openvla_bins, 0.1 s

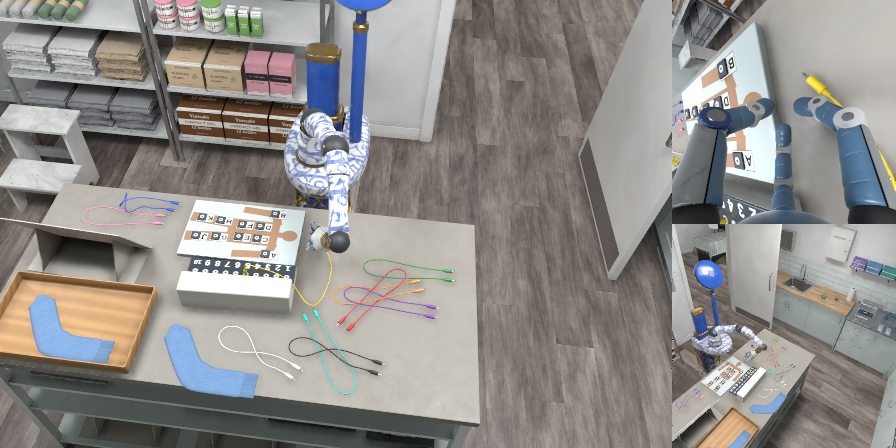R -79 50 2224, -35 -3 94, 33 93 16, 24, tips 0 -20 146, 18 10 147, -18 10 147. Base. Camera 1796, 1 -65 -76

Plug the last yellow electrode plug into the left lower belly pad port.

135 126 136 126 128 126 43 128 128 128 128 128 128 128 128 128 128 128 128
